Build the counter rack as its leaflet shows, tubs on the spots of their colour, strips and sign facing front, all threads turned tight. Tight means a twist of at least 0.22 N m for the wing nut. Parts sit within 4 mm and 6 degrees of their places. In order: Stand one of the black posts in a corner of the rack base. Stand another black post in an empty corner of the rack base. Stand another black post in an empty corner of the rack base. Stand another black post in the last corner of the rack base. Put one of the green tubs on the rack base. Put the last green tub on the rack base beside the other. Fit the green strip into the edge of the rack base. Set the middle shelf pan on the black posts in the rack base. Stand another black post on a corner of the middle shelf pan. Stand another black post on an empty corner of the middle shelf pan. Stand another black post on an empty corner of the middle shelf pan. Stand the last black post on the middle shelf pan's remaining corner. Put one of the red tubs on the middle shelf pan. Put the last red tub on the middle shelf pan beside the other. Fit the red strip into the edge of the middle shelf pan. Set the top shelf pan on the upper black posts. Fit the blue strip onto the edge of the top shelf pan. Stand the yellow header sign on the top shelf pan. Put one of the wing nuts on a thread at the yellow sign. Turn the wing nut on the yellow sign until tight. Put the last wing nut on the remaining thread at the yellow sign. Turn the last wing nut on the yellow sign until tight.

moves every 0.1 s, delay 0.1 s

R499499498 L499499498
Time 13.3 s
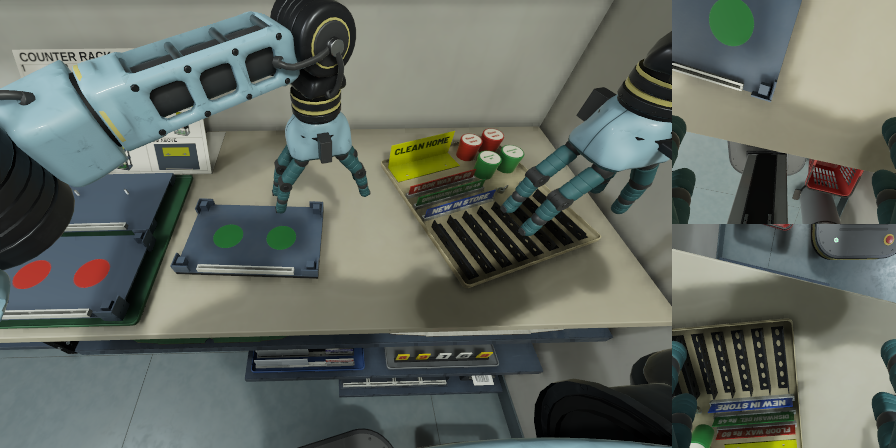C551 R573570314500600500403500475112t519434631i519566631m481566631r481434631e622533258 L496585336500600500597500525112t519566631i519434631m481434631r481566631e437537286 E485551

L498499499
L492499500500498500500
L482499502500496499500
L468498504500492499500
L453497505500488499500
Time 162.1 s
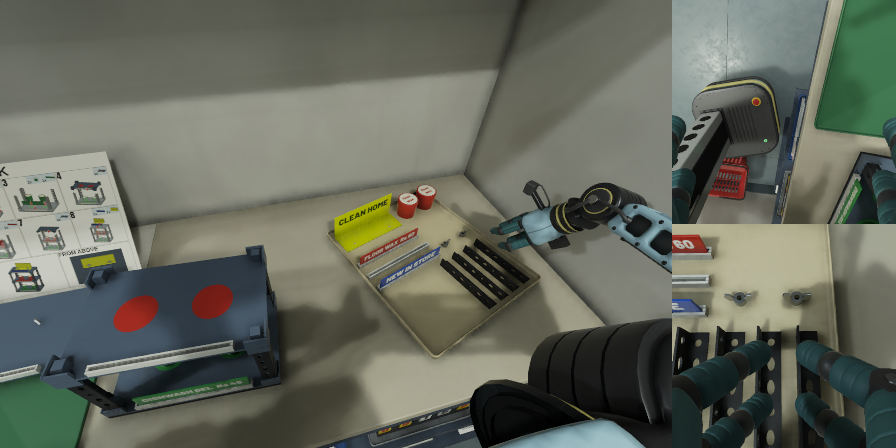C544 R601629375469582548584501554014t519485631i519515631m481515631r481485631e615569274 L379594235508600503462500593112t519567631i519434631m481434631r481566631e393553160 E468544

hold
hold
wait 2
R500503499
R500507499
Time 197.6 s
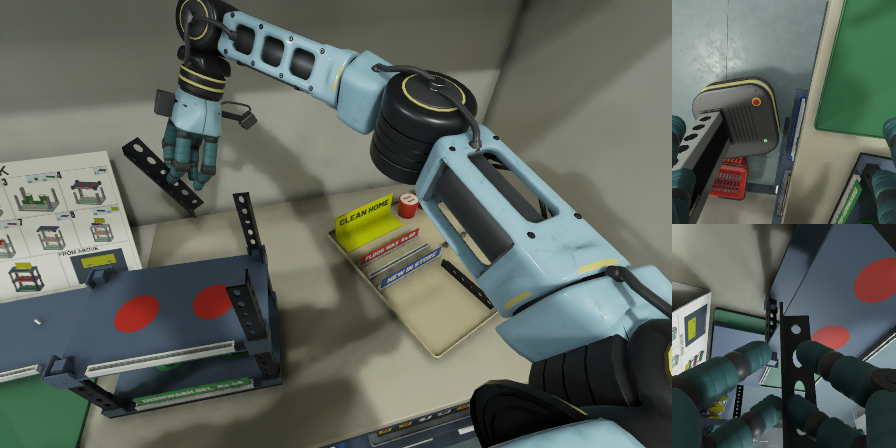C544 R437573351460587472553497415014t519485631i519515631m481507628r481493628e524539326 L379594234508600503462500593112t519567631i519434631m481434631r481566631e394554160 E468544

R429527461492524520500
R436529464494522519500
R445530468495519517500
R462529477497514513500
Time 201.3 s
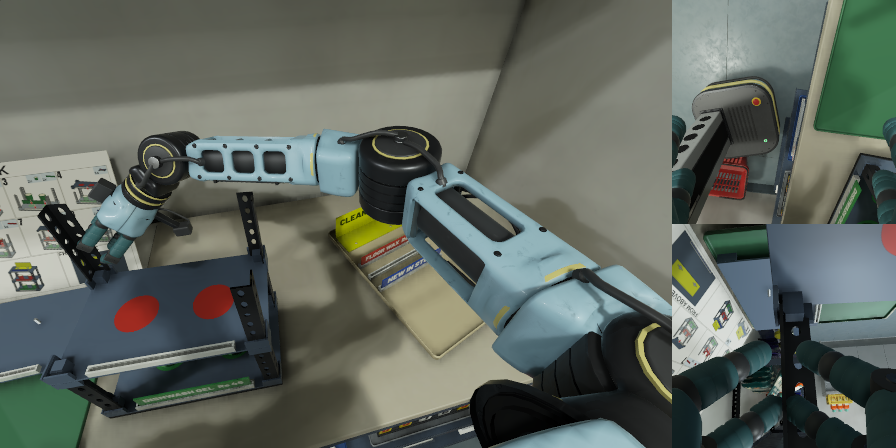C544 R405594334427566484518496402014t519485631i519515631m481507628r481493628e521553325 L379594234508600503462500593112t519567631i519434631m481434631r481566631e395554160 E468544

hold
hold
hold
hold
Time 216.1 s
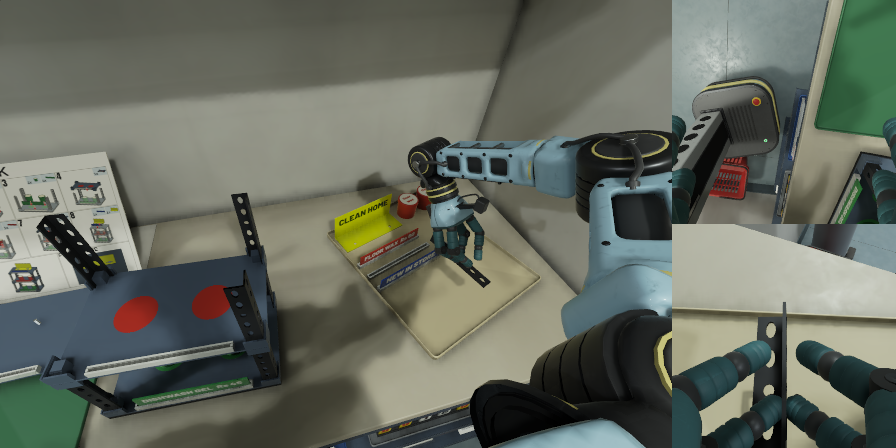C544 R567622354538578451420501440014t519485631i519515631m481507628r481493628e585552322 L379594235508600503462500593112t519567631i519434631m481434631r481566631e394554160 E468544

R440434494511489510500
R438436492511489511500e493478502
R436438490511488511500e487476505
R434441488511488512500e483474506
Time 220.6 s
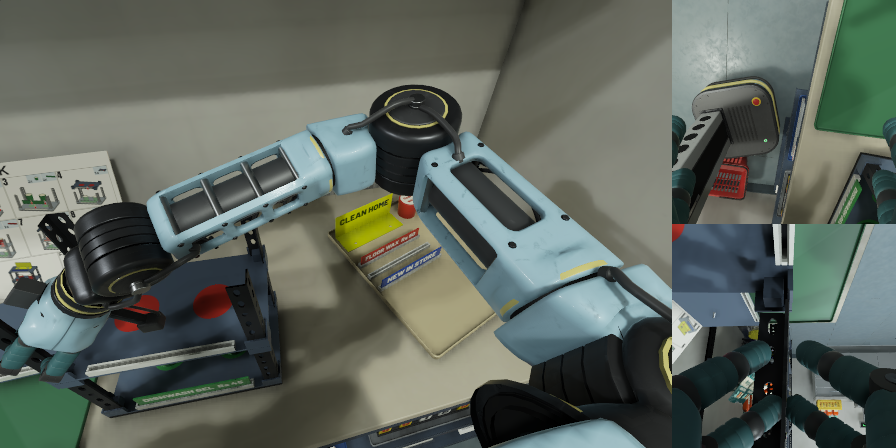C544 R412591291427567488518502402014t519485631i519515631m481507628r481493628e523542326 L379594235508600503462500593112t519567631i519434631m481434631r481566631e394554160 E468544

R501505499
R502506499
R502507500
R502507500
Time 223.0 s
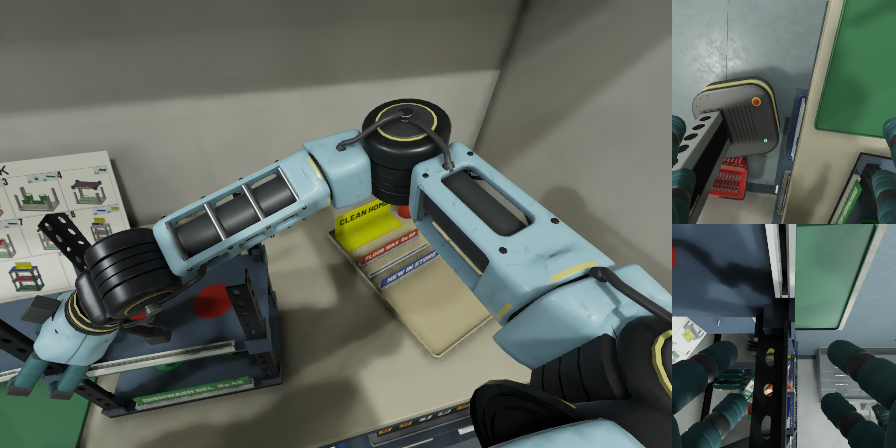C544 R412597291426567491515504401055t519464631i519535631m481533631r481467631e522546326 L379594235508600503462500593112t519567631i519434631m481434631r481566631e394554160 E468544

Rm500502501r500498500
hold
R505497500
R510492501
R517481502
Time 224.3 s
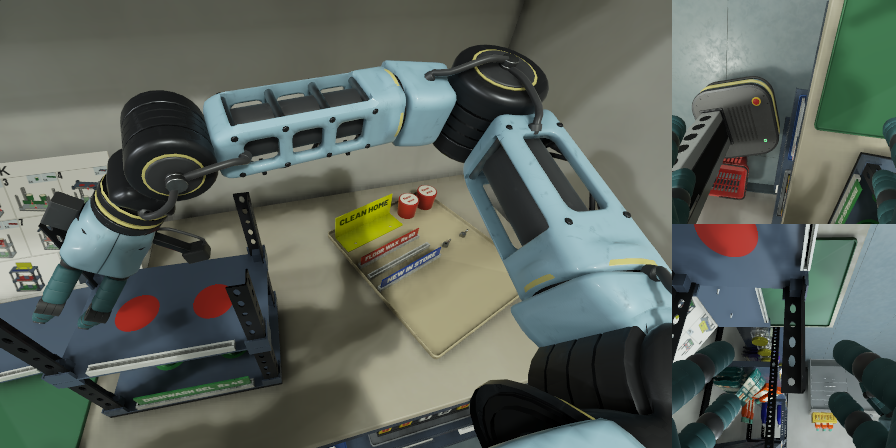C544 R434570304436576487525505403058t519463631i519537631m481537632r481463631e544534330 L379594235508600503462500593112t519567631i519434631m481434631r481566631e394554160 E468544

R562481558506480480500
R563487559507480480500
R563492559508480480500
R564497560509480480500
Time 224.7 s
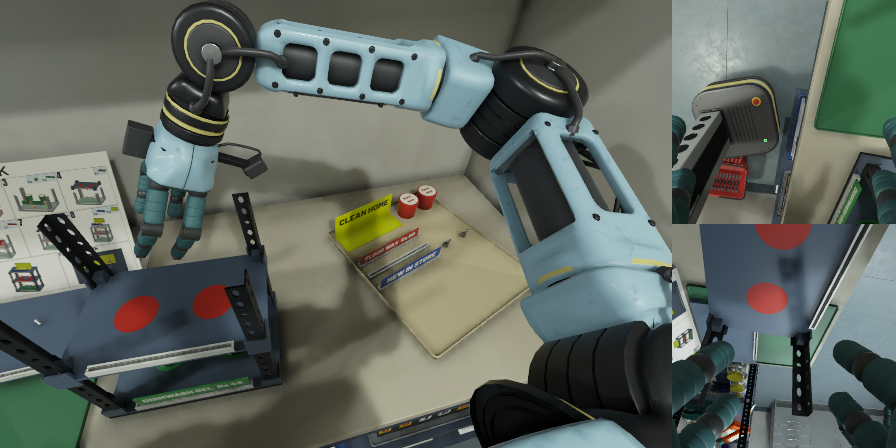C544 R453565322455588482545504411058t519463631i519537631m481537632r481463631e552535330 L379594234508600503462500593112t519567631i519434631m481434631r481566631e394554160 E468544

R564502560510480480500
R564507561511481481500
R563511560512481481500e511497498
R563515560514482482500
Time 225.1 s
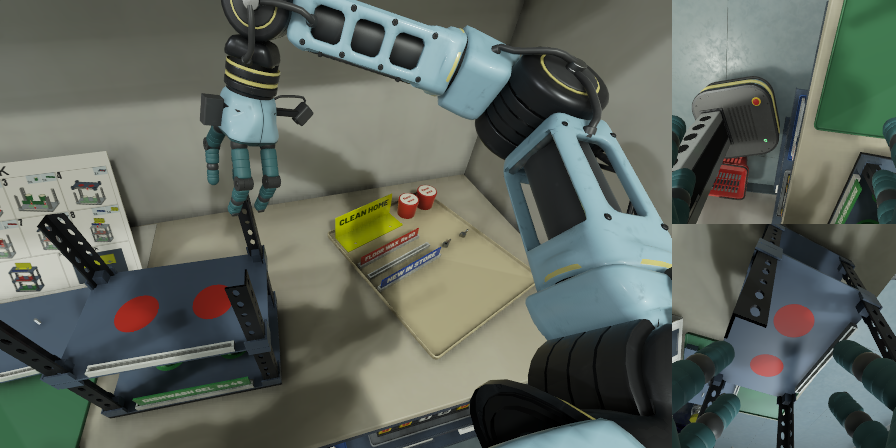C544 R469566338474595484560503420058t519463631i519537631m481537632r481463631e555535329 L379594234508600503462500593112t519567631i519434631m481434631r481566631e394554160 E468544

R563518559515482483500
R562522558515482484500
R562527557516482484500
R561530557516482485500
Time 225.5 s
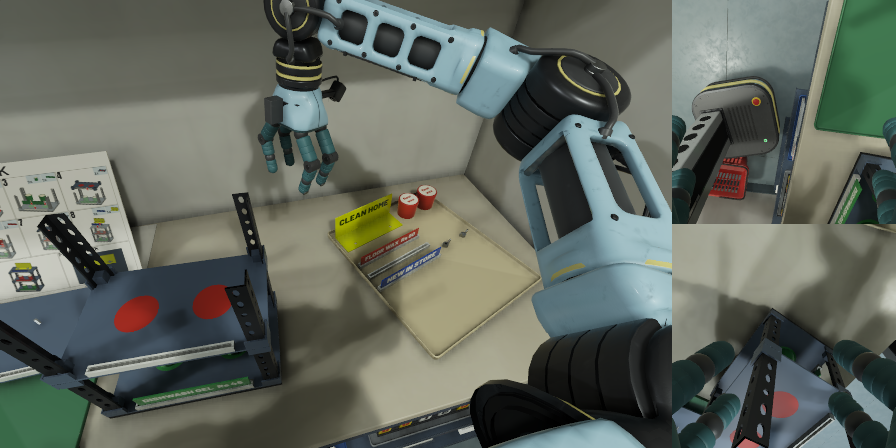C544 R490573358494600497576502435058t519463631i519537631m481537632r481463631e562536329 L379594234508600503462500593112t519567631i519434631m481434631r481566631e394554160 E468544

R560533556517483486500
R559536555517483488500
R559539554517483489500e529514494
R558542552518483490500e528514494
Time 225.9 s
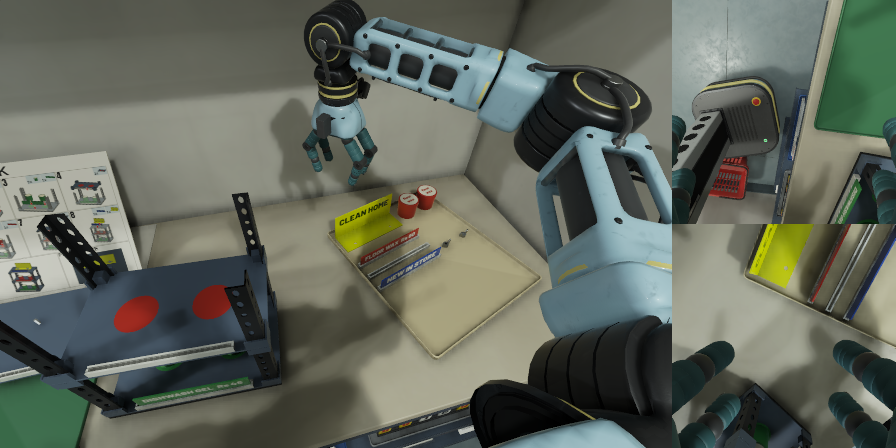C544 R508583375506599513587501451058t519463631i519537631m481537632r481463631e569540328 L379594234508600503462500593112t519567631i519434631m481434631r481566631e394554160 E468544

R557544551518484490500
R556546551518484491500
R556548550518484492500
R555551549518484494500
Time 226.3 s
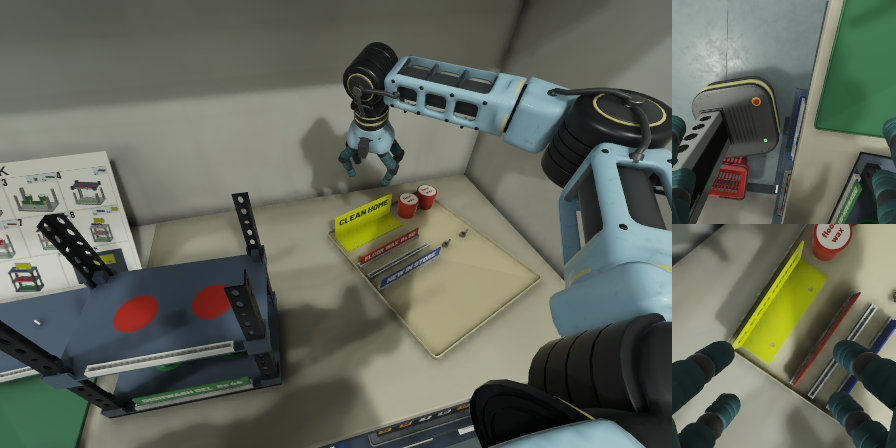C544 R523595390511595529593500464058t519463631i519537631m481537632r481463631e576543326 L379594234508600503462500593112t519567631i519434631m481434631r481566631e394554160 E468544

R554553547518484495500
R552555546518485496500
R551557545518485496500
R548556542517486497500
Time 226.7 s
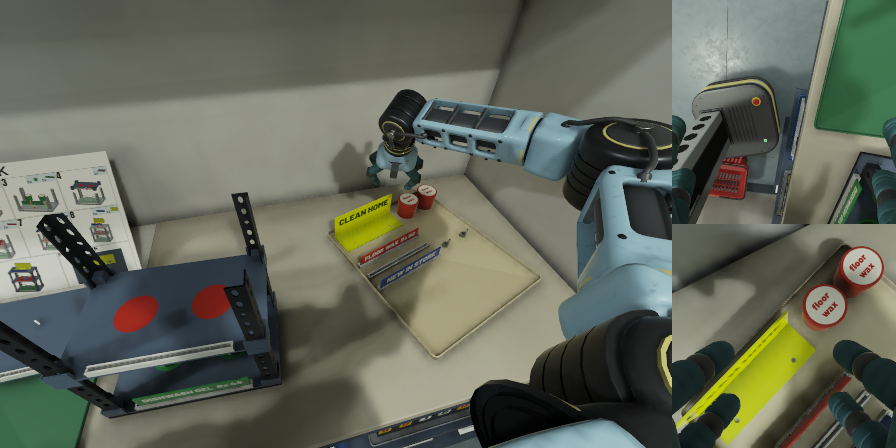C544 R538611405509588547598501479058t519463631i519537631m481537632r481463631e583550323 L379594234508600503462500593112t519567631i519434631m481434631r481566631e394554160 E468544

R545552538516487497500
R538543531513489498500
R530533524511492499500
R520521515508494499500
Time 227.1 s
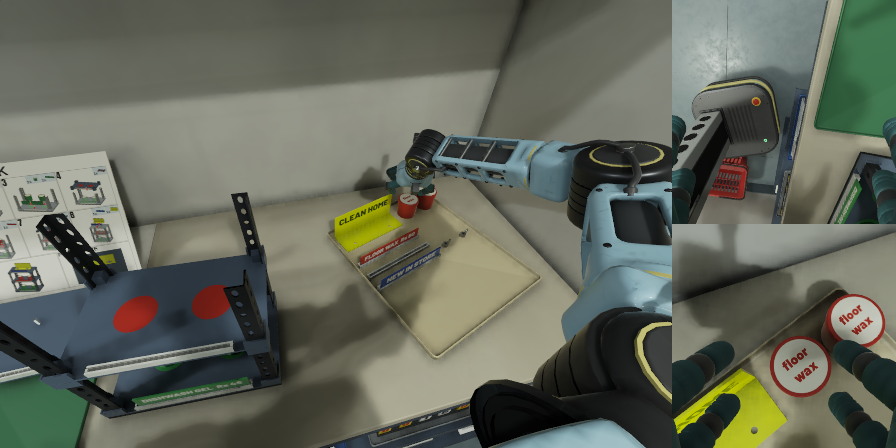C544 R551626417505580560600500492058t519463631i519537631m481537632r481463631e585555322 L379594234508600503462500593112t519567631i519434631m481434631r481566631e394554160 E468544

R511512508
hold
hold
hold
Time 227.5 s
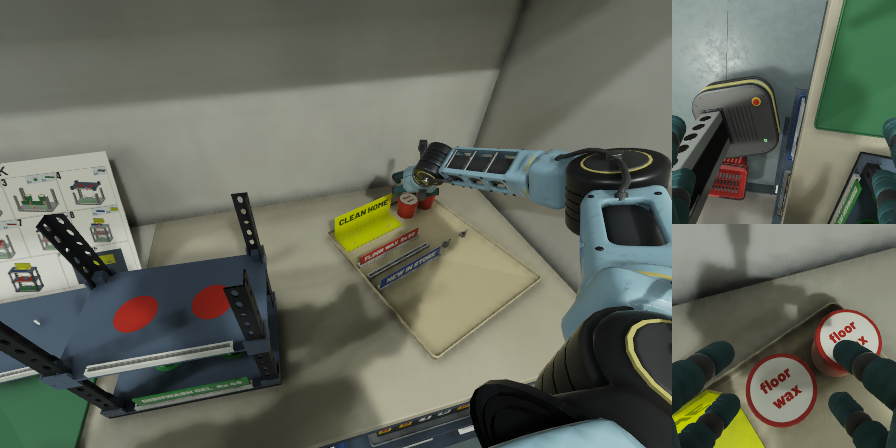C544 R554630420503576564600500496058t519463631i519537631m481537632r481463631e585558322 L379594234508600503462500593112t519567631i519434631m481434631r481566631e394554160 E468544

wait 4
R500500498
hold
hold
R500499499
hold
hold
R500503499e496498503
R499509499
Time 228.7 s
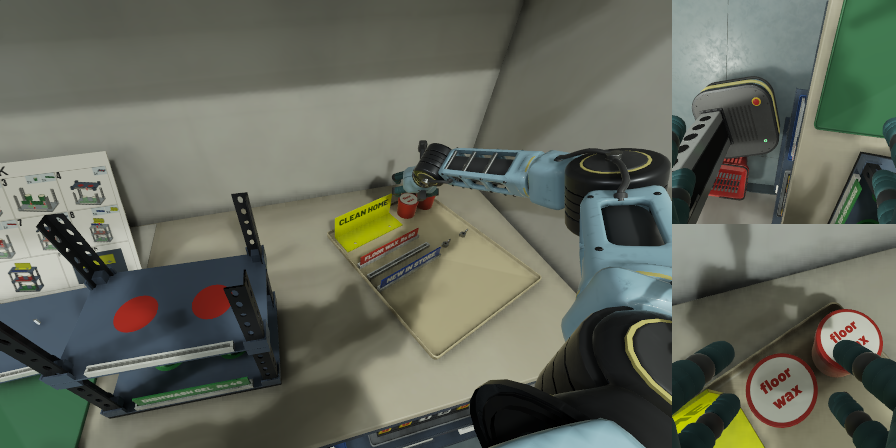C544 R554631420503576565600500496058t519463631i519537631m481537632r481463631e585558322 L379594234508600503462500593112t519567631i519434631m481434631r481566631e394554160 E468544

R498518499500500501500
R497527499
R499533498
R499535498
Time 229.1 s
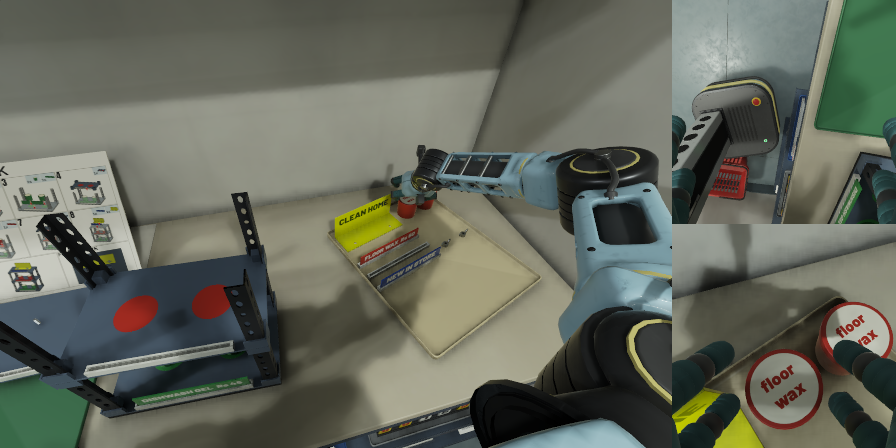C544 R554635420503576564600500496058t519463631i519537631m481537632r481463631e583558323 L379594234508600503462500593112t519567631i519434631m481434631r481566631e394554160 E468544

R500530498
R500522499500500500500
R500513499
hold
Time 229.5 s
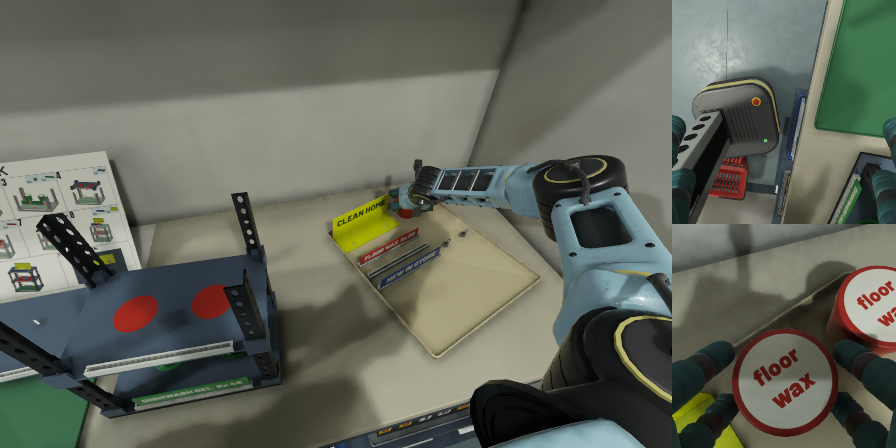C544 R553645420502576564600501496057t519463631i519537631m481537632r481463631e579563324 L379594234508600503462500593112t519567631i519434631m481434631r481566631e394554160 E468544

R500502499
hold
hold
hold
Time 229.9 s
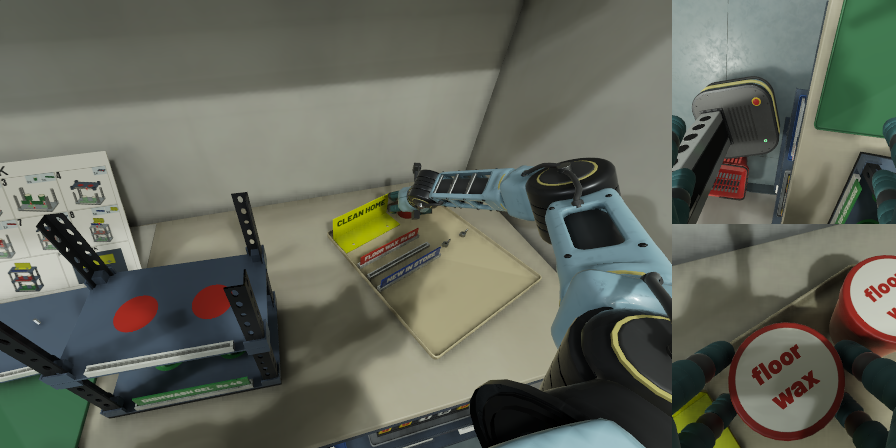C544 R553646420502577564600500496058t519463631i519537631m481537632r481463631e578564325 L379594234508600503462500593112t519567631i519434631m481434631r481566631e394554160 E468544

Rt500505500i500495500m500495500r500505500
hold
Rt500505500i500495500r500505500
Rt500505500i500495500m500495500r500505500
Rt500505500i500495500m500495500r500505500
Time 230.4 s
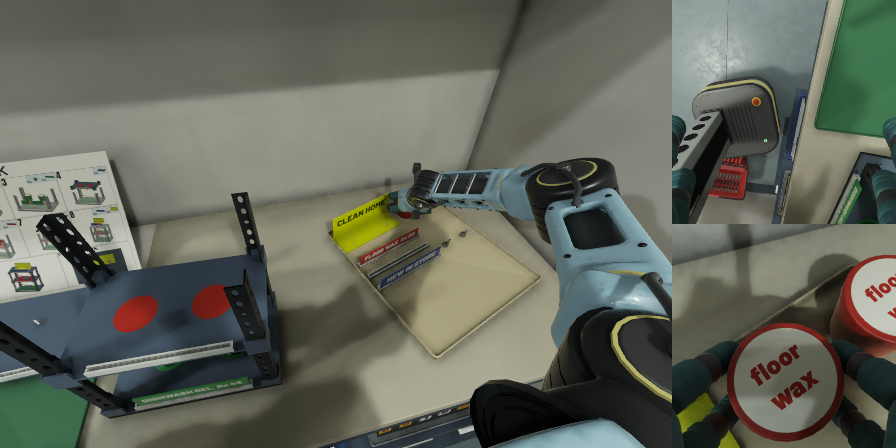C544 R553647420502577564600500496048t519469631i519532631m481532632r481469631e578564325 L379594234508600503462500593112t519567631i519434631m481434631r481566631e394554160 E468544

Rt499500500i500500499m500494500r500505500
Rt500501500i500498499m500498499r500501500
Rt500505499i500492498m500493498r500506499
Rt500509498i500486498m500487497r500511498
Rt500511497i500484497m500484496r500515496
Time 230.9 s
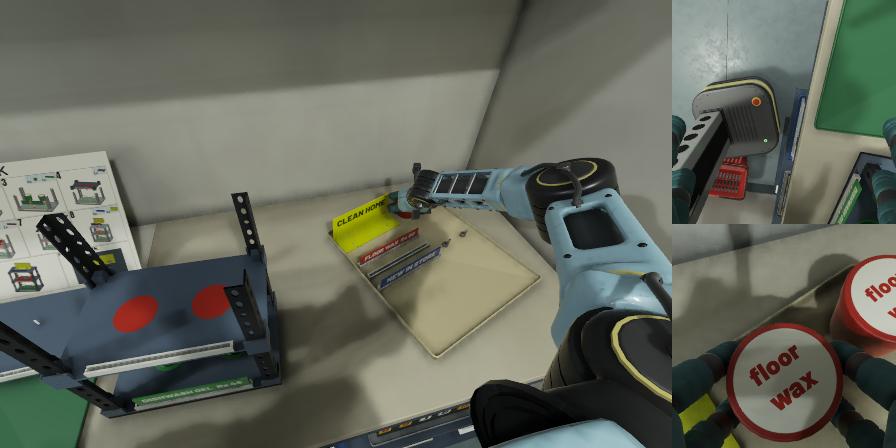C544 R553647420502577564600500496046t519469631i519531631m481531631r481470631e578564325 L379594234508600503462500593112t519567631i519434631m481434631r481566631e394554160 E468544

Rt500510498i500486497
Rr500514497
Ri500486497
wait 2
R501491499
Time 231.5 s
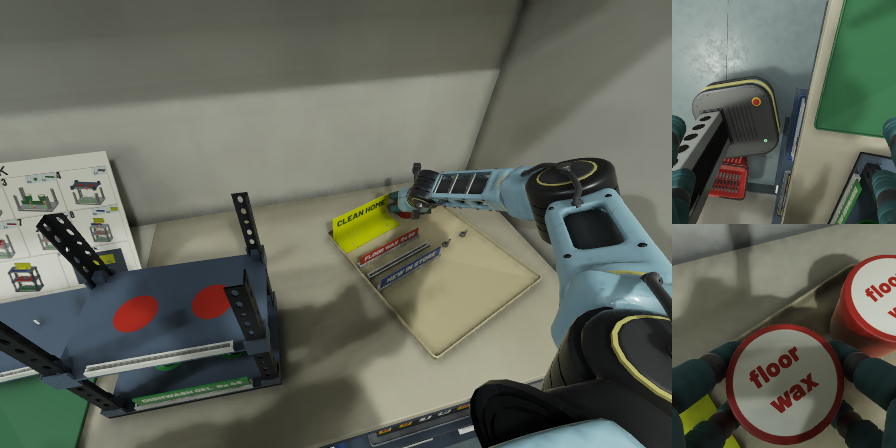C544 R553647420502577564600500496043t519471630i519530631m481530631r481472631e578564325 L379594234508600503462500593112t519567631i519434631m481434631r481566631e394554160 E468544

R500482498
R498466493
R495454484
R488444469500499500500
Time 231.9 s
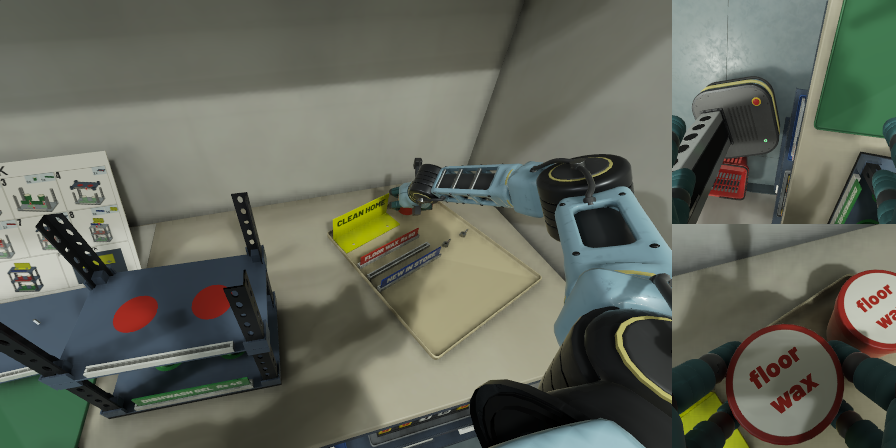C544 R553641419502577564600500496042t519471630i519530631m481530631r481472631e580562324 L379594234508600503462500593112t519567631i519434631m481434631r481566631e394554160 E468544

R482441455500498500500
R476440445500497500500
R473441439500497500500
R469443437499497500500
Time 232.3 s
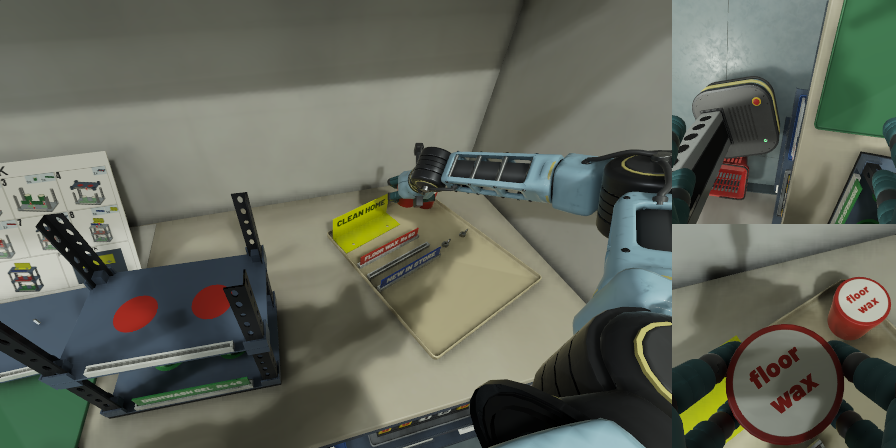C544 R547624406501576564600500498042t519471630i519530631m481530631r481472631e592556317 L379594234508600503462500593112t519567631i519434631m481434631r481566631e394554160 E468544

R467445436499497500500
R464447436499497500500
R462449436500496500500
R458451436500496500500
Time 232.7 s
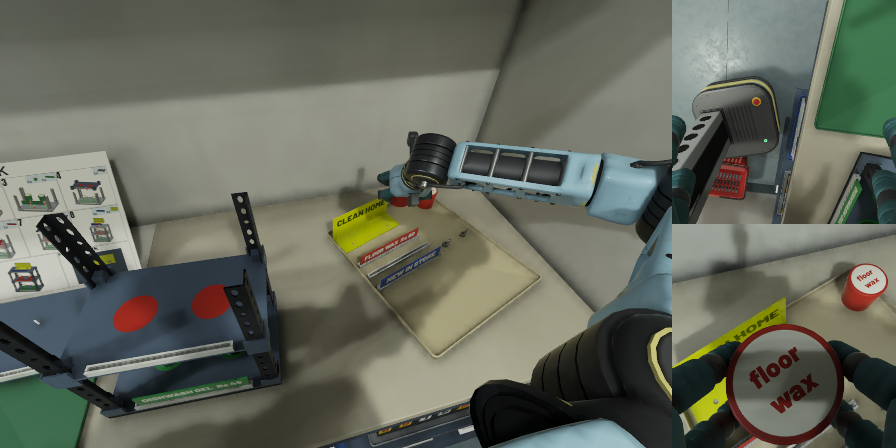C544 R536605385499576565600501501042t519471630i519530631m481530631r481472631e601553309 L379594235508600503462500593112t519567631i519434631m481434631r481566631e394554160 E468544

R456453437499496500500
R452455438499497499500e484487516
R450457439499497499500e475482524
R446459440499496499500e466477530
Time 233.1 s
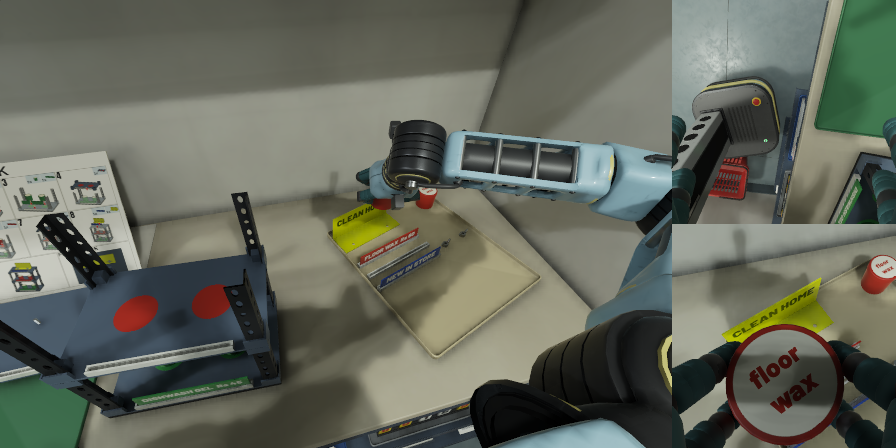C544 R521591367496576564600501505042t519471630i519530631m481530631r481472631e597550312 L379594235508600503462500593112t519567631i519434631m481434631r481566631e393554160 E468544

R444461441e454473534
R441464443500496500500e445471535
R438467444500496500500e434466533
R434470446500496500500
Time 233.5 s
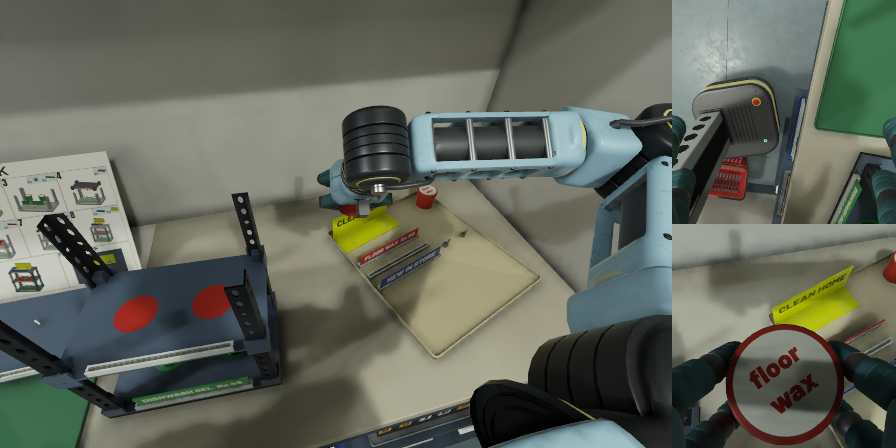C544 R506581352494576564600500508042t519471630i519530631m481530631r481472631e588545320 L379594235508600503462500593112t519567631i519434631m481434631r481566631e394554160 E468544

R431473448499496500500
R428477450499496500500
R425480452499496500500e412464504
R423485455500495500500e412466494
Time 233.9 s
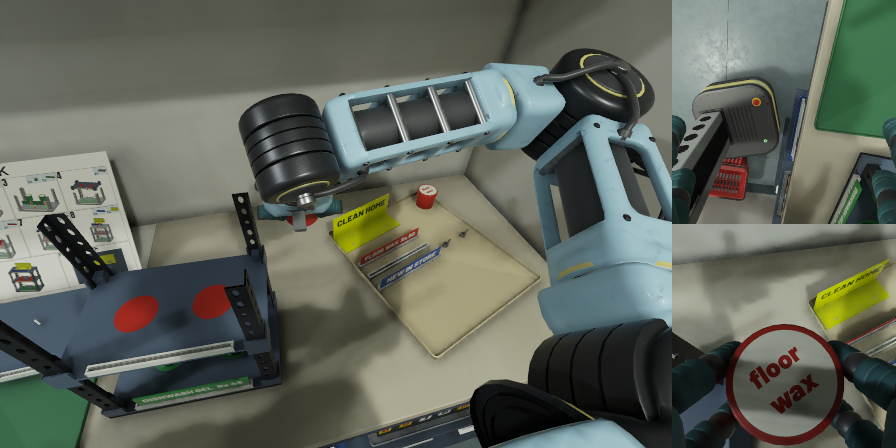C544 R485573337492577564599500512042t519471630i519530631m481530631r481472631e565535328 L379594235508600503462500593112t519567631i519434631m481434631r481566631e394554160 E468544

R422490458
R424502462500496501500
R429517467500496501500
R446541476
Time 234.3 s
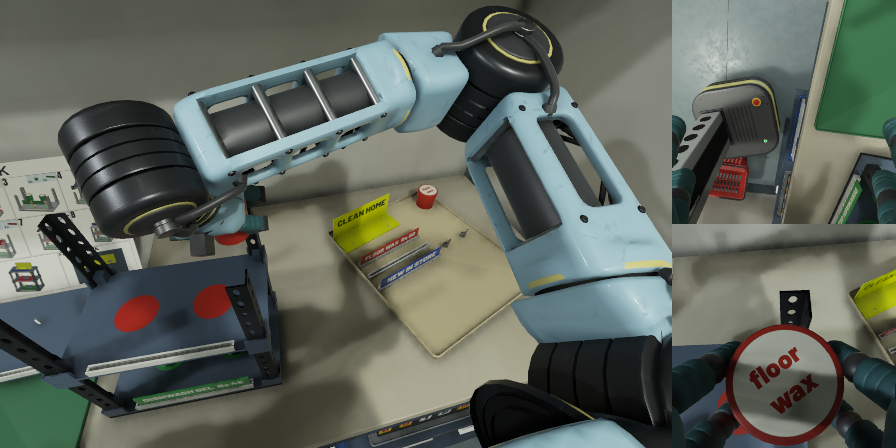C544 R462571325491577564599499515042t519471630i519530631m481530631r481472631e538526326 L379594235508600503462500593112t519567631i519434631m481434631r481566631e394554160 E468544

R466561485
R484571492
R495570496
R500557498
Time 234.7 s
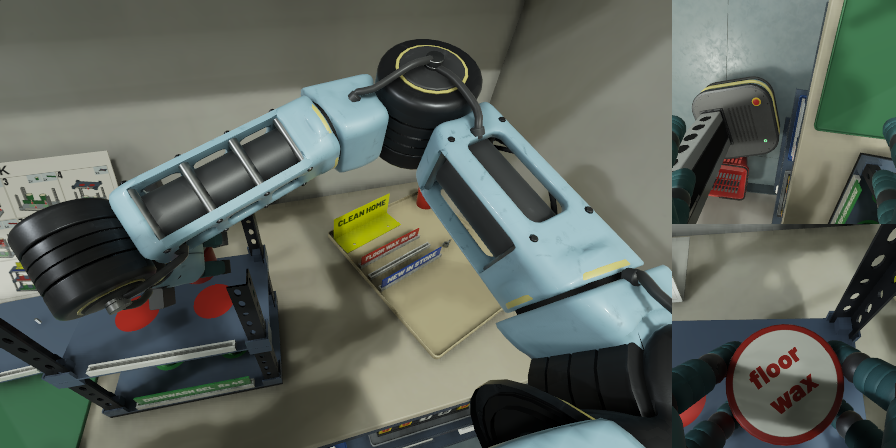C544 R450588320489576564599499517042t519471630i519530631m481530631r481472631e523531323 L379594235508600503462500593112t519567631i519434631m481434631r481566631e395554160 E468544

R502542498
R502526498
hold
hold
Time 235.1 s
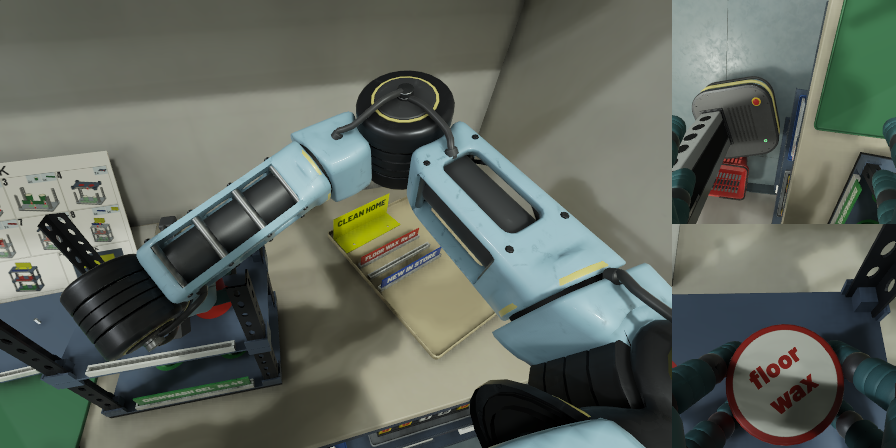C544 R450601320489576563598500518042t519471630i519530631m481530631r481472631e520538324 L379594235508600503462500593112t519567631i519434631m481434631r481566631e394554160 E468544

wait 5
R502499500
hold
hold
R503500500499500500500
R503502500498499500500
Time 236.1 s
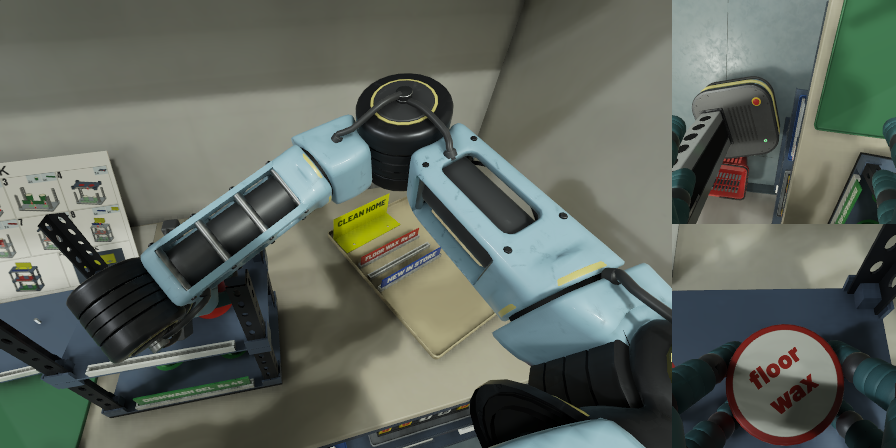C544 R450602320488577563598500518042t519471630i519530631m481530631r481472631e520539324 L379594235508600503462500593112t519567631i519434631m481434631r481566631e394554160 E468544

R503504501497499500500
R503505501
R503506501498500500500
R502506500
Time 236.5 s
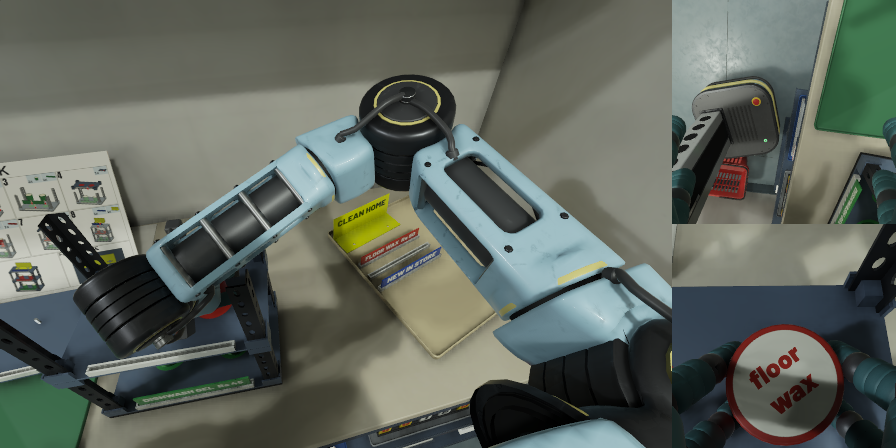C544 R451603320488578561598500519042t519471630i519530631m481530631r481472631e521540324 L379594235508600503462500593112t519567631i519434631m481434631r481566631e394554160 E468544

R501506500
R501506499
R502505499
Rt500508499r500514496
